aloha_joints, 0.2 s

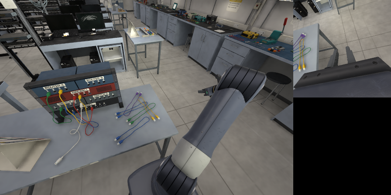R joints 63 49 71 57 53 -99, 464 -472 195, 74 2 -68, 3 -100 0, 26. Torso joints 525. Base. Head -20 45. Camera 17 124 753, 66 -24 -71, -34 -94 0
[1.105, 0.861, 1.232, 0.998, 0.917, -1.727, 0.24, 0.525, 0.000, 0.000, 0.000, -0.351, 0.785]

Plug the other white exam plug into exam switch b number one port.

[1.097, 0.843, 1.268, 1.005, 0.926, -1.761, 0.24, 0.525, 0.000, 0.000, 0.000, -0.350, 0.785]
